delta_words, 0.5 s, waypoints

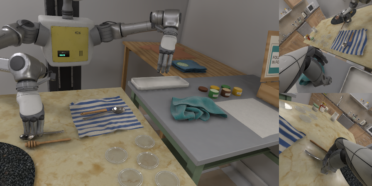R -284 473 573, 0 100 0, 47 0 -88, 0, tips 18 43 122, 20 56 123, 7 47 74, -10 43 66. L 140 305 931, 1 100 8, 11 -8 99, 48, tips 13 -19 134, 25 -82 135, 7 -83 135, -11 -83 132. Base. Camera 1245, 6 44 90, 99 -13 0

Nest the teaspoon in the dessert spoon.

R right 20 up 63 away 21 cw 1t500504499i501496498m500501498r500500499 L right 0 open 1t500500500i500500500m500500500r500500500
